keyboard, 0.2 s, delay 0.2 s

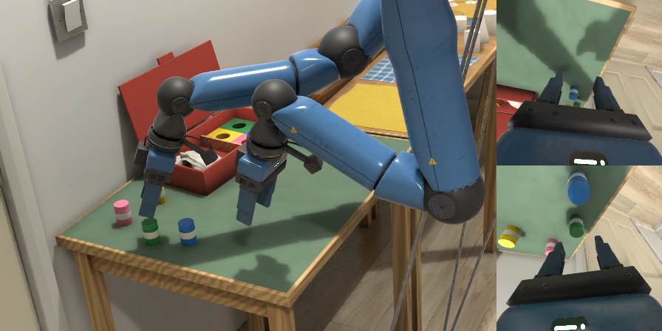R -274 760 1378, -39 92 -2, 5 0 -100, 57. L -69 742 1288, -25 96 15, -51 0 -86, 57. Base. Camera 853, -5 45 89, 99 11 0

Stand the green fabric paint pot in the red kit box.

R> f24 w2 x13
